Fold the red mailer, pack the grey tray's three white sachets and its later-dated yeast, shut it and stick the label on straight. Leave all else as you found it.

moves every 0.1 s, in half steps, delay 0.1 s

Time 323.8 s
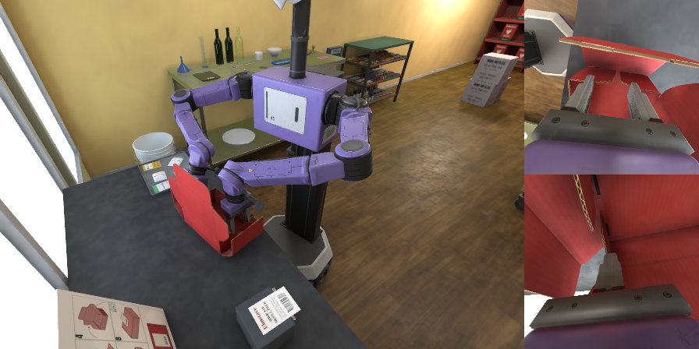C536 R426669434469589467572499430000e411605528 L475669405500600500429500430059e555594393

hold
L498514496
hold
hold
hold
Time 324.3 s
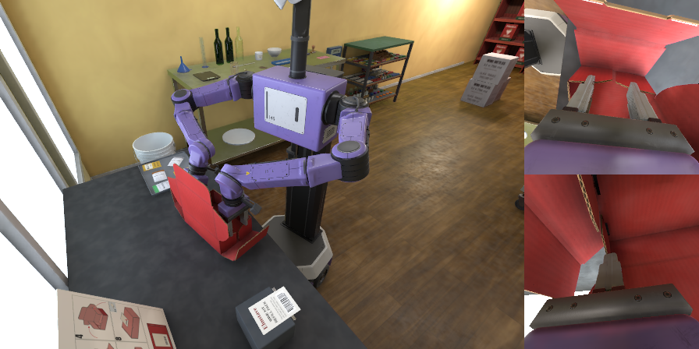C536 R426669434469589467572499430000e411605528 L474670404500600501429501430056e554595394

R506480516502498487500
R513442538502498475500e486474553
R515408556499496466500e482460584
R506398567498494463500e487464595
R478422576500494461500
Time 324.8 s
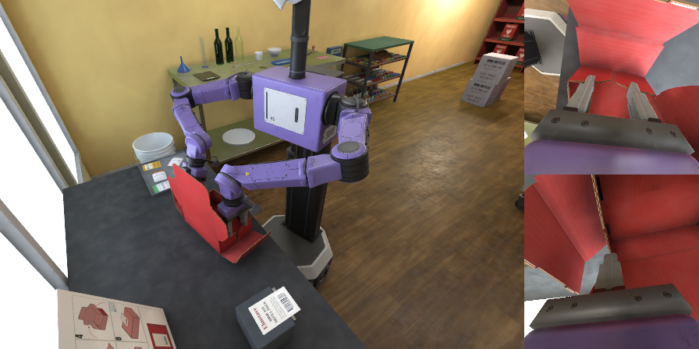C536 R427662439479592467572492431000e410602535 L474670404500600501429501430057e554595394

R449454584501492460500
R428486586501494460500
R421512582498494460500
R438550560498494460500
R460586534499492458500e508528527
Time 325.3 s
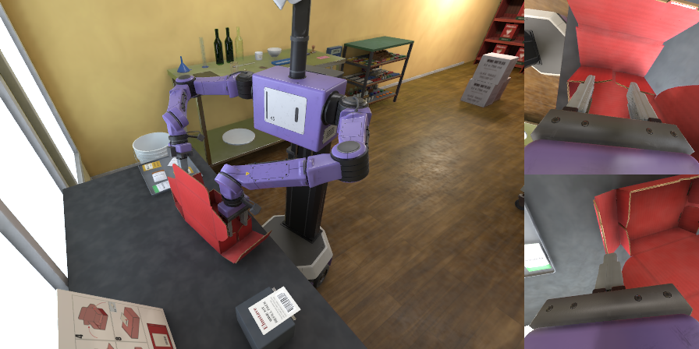C536 R419652457507594466570471435000e410598559 L474670404500600501429501430057e554595394

R487614508501492460500e503544492
R503620492500494464500
R520588477498496477500
R532546466
R536506461499500497500
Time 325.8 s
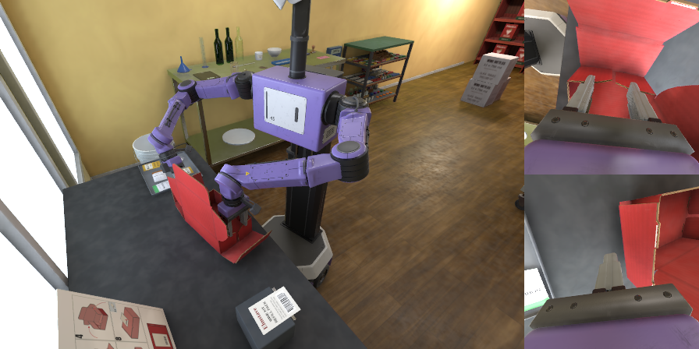C536 R415672460534588466563452438000e411605559 L474670404500600500429501430057e554595394

R533486465
R531476465
R533474465
R538476461
R542480456e498504467
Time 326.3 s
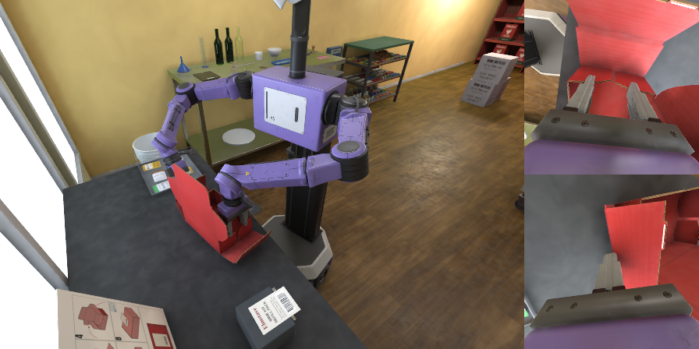C536 R422670453535587466562451439000e410605553 L474670404500600500429500430057e554595394

R545488455
R543494457500500500540
R531498468503500502540
R520498477507500504540
R515500481506500506515
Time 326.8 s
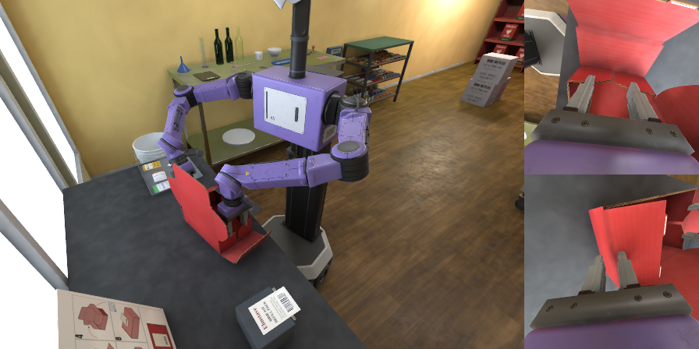C536 R431667444534587466562452438039e410606546 L474670404500600500429500430057e554595394

R516506480506500506500
R521512476509500508500
R524514475515500513500
R520518477525500524500e507492428
R513524485533500534500
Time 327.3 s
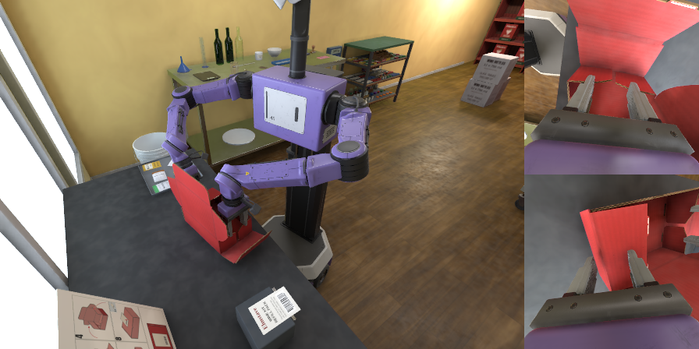C536 R435668440529591471565459436054e410605538 L474670404500600500429500430057e554595394

R506532492540500541500
R502538494541500542500
R497546498532498531500e523494426
R492548502517500521491e516512458
R486548503496500517500
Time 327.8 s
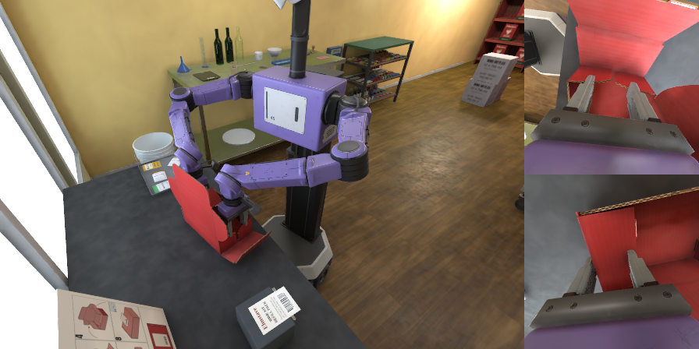C536 R437673439503600497571496429055e413600519 L474670404500600500429500430057e554595394

R484546502480500523491
R479540495465500534500
R478532493457500543493e490516537
R478524490452500547500e492522538
R479526488454500544495e496532531
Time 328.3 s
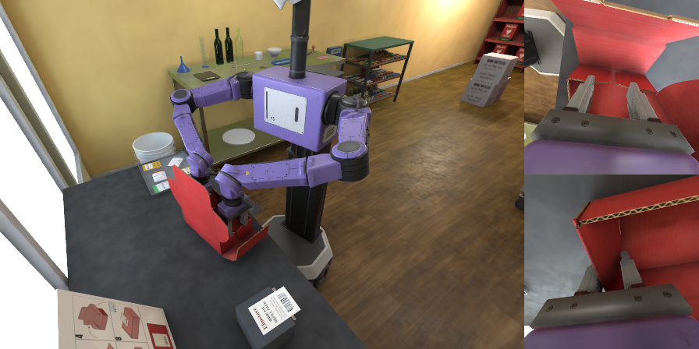C536 R433681439483597483571500429031e413603522 L474670403500600500429500430056e554595394

R480516494470498533500e498518518
R483512500488500521491e501508503
R481502507503500514500e501502498
R483502508505500513493e501498496
Re502504497
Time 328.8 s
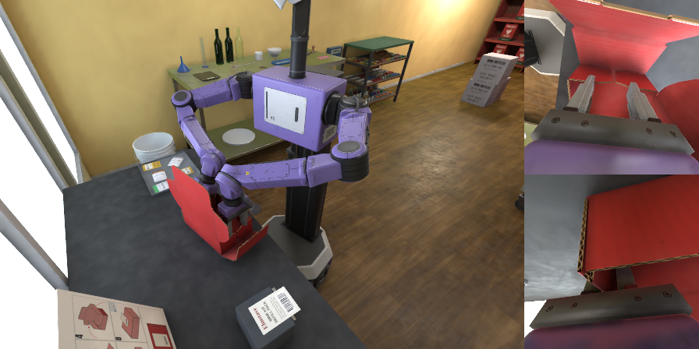C536 R431683438464587466571502430020e412606526 L474670404500600500429500430056e554595394

R488506504
R489512502
R489520502
R489526502
R489534502
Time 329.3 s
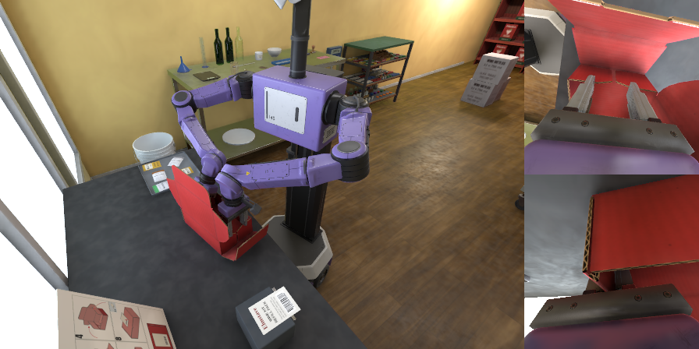C536 R430683439462586467572505430016e412606526 L474670404499600500429500429056e554595394

R490540501
R490546501
R490546501
hold
L499514497
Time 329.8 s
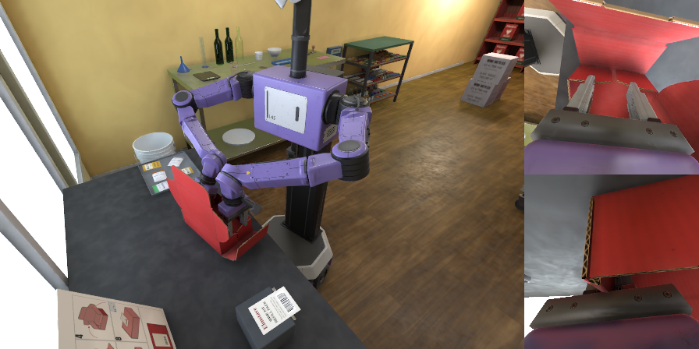C536 R430684439461586467571505430016e413606525 L474670404499600500429499429056e554595394

R491540499
hold
hold
hold
hold
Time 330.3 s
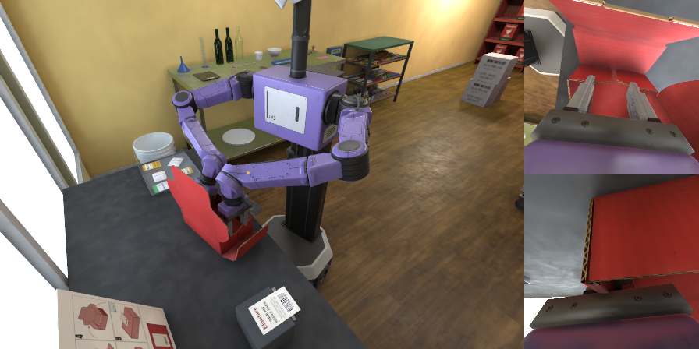C536 R430684439462586467571505430015e413607525 L474670404499600500429499429056e554595394

R490532501 L502478494504492498500
R490526501e504514498 L503444488508480498460e515472496
Re502510497 L505414479514460500460e527460492
R491524499 L509408472520444499460e531458494
L520422463524434500480e543464493
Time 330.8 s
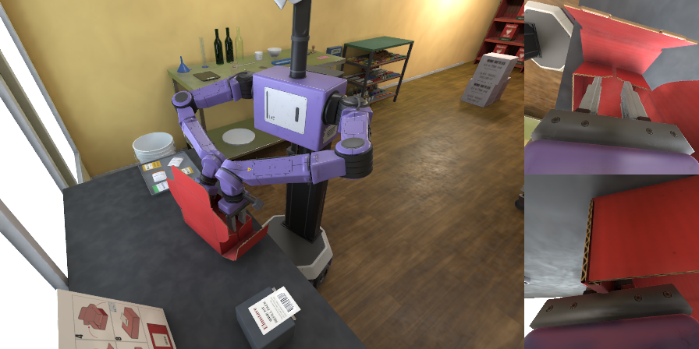C536 R430684439462586467571505430015e412607525 L475663402499600504437502423020e556591393

R490524501 L532444452527430499500e556476492
L550470440527430499500e569490491
L562488433527430499500e582500493
L567504432527430499500
L563518434526430501500
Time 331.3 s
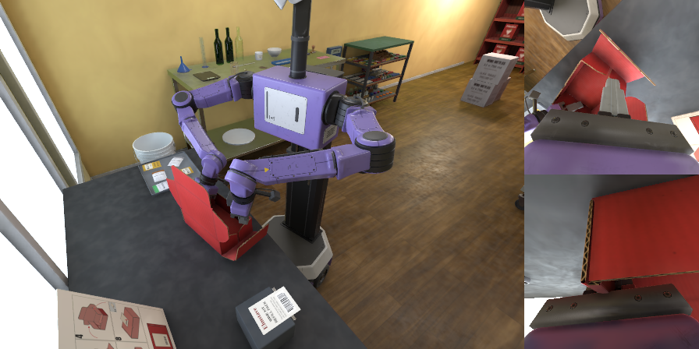C536 R430684439462586467571505430015e412606525 L483651393493598520482519404000e569587391

L550540447526428501500
L535560463527428499500
L516582480527428499500e538538501
L505598489527430499500e525544502
R490524501 L498608496526430501500e518548502
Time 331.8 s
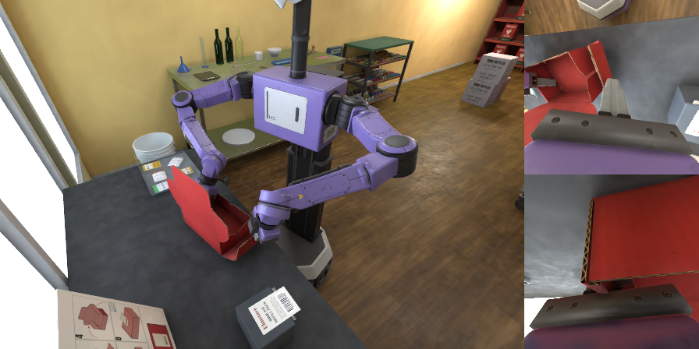C536 R430684439462586467571505430015e412606525 L494659383479592532532537413000e582591391

L493604500524434500500e512542503
L478574514517452500500e503528502
L465540527
L459504533
L464484529500498500500
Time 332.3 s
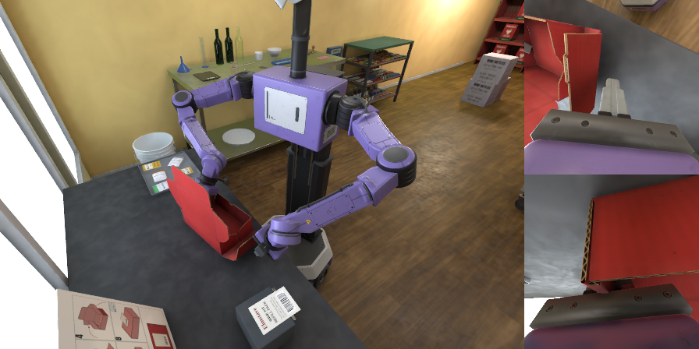C536 R430684439462586467571505430015e412606525 L492677385465587534563549439000e584598392

L469472525
L469468525
L464470529
L459472533
L458478534e477492499
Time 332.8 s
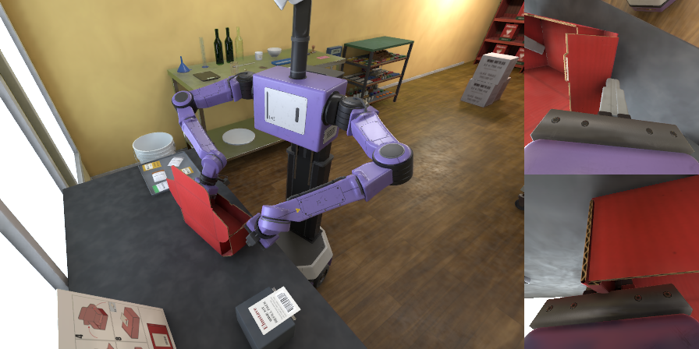C536 R430684439462586467571505430015e412606525 L485671391465587534563549440000e581595391

L454482536e474494499
L454490536e471500500
L455496535500500500540
L465498527498500496540
L474500517494500494540
